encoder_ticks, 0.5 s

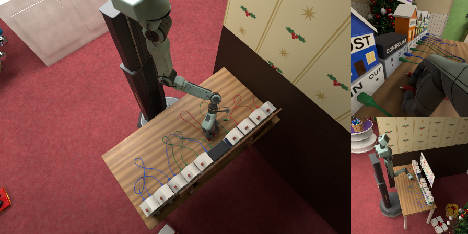R joints -18 -3 80 -50 -79 138, 515 -46 4, 48 -13 -87, -16 -99 6, 10, tips 22 36 128, 24 77 130, 8 52 89, -13 49 80. Torso joints 788. Base. Camera 637 -549 1485, -26 28 -92, 80 60 -4
1841,2019,2960,1475,1152,3613,10,22,36,128,24,77,130,8,52,89,-13,49,80,788,0,0,2048

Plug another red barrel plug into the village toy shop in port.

1847,2018,2959,1484,1162,3611,8,23,37,128,24,76,130,8,53,89,-13,49,80,788,0,0,2048
